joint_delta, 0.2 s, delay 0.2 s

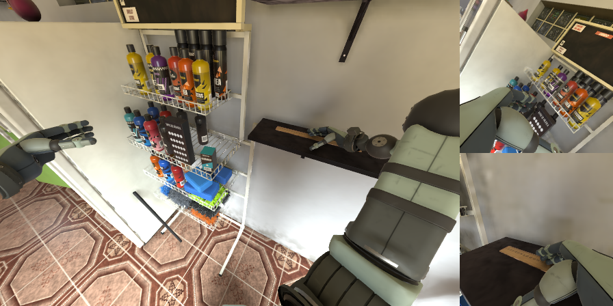R joints 162 37 -77 96 -76 -2 19, 405 -557 183, 63 54 -55, 71 -69 13, 81, tips 13 -10 103, 18 89 104, 3 90 105, -9 91 102. L joints 144 61 66 124 21 10 37, 495 83 358, 24 -97 -6, -97 -24 8, 81, tips 13 10 103, 18 -89 104, 3 -89 105, -11 -90 102. Torso joints 812. Camera 127 -42 524, 67 -37 -64, -48 -88 0

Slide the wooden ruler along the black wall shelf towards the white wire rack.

R501498500498501497505500r499499500
